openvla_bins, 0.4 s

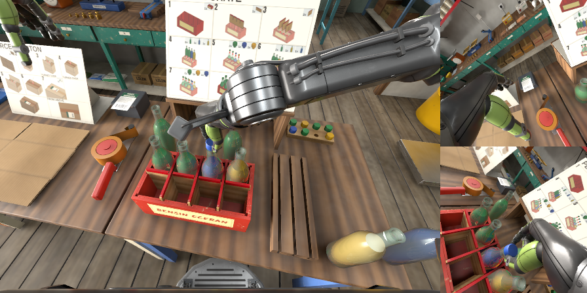R -22 -10 445, -1 62 79, -50 -68 53, 13, tips 15 27 124, 15 65 125, 6 45 62, -10 43 56, -22 41 51. L -386 -219 407, 0 62 78, 1 78 -62, 96, tips 15 12 123, 21 -106 124, 4 -106 125, -13 -107 122, -28 -104 102. Base. Head 0 52. Camera 600, 0 -62 -79

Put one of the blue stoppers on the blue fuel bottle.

130 128 128 128 128 128 0 128 128 128 128 128 128 128 128 128 128 128 128 128 128 128 128 128 128 128 128 128 255 128 128 128 128 128 128 128 128 128 128 128 128 128 128 128 128 128 128 128 128
